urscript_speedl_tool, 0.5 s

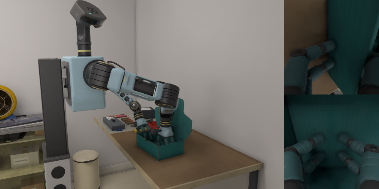R 125 524 1228, 1 100 0, -50 0 86, 25, tips 18 -22 131, 19 20 130, -19 20 131, -19 -21 131. L 20 520 1362, 30 83 -47, 41 -56 -72, 13, tips 19 27 130, 19 -2 126, -19 -2 125, -19 26 129. Base. Camera 541, 0 17 98, 100 1 0

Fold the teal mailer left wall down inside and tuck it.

speedl(in_tool([-0.002, 0.000, 0.001, 0.00, 0.00, 0.00]), a=5) # right
rq_move(192) # right
set_thumb([0.000, 0.000, 0.000]) # right
set_index([0.000, 0.000, 0.000]) # right
set_middle([0.000, 0.000, 0.000]) # right
set_ring([0.000, 0.000, 0.000]) # right
speedl(in_tool([0.003, 0.022, -0.031, 0.00, 0.00, 0.00]), a=5) # left
rq_move(255) # left
set_thumb([0.000, 0.000, 0.000]) # left
set_index([0.000, 0.000, 0.000]) # left
set_middle([0.000, 0.000, 0.000]) # left
set_ring([0.000, 0.000, 0.000]) # left
set_base([0.000, 0.000, 0.000])
